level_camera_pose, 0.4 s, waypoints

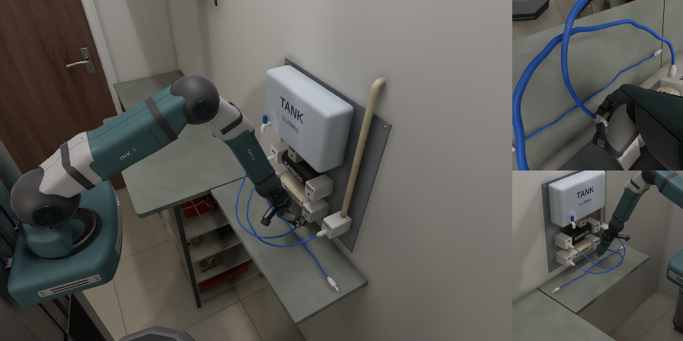R 147 842 695, 74 61 -27, -26 63 73, 0, tips 9 37 104, 19 57 109, 6 45 63. Camera 1775, 0 65 76, 100 0 0
R537711424574561473474563573000t500500500i500500500m500500500

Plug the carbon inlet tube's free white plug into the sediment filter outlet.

R537710424575561473474563573000t513522486i505475479
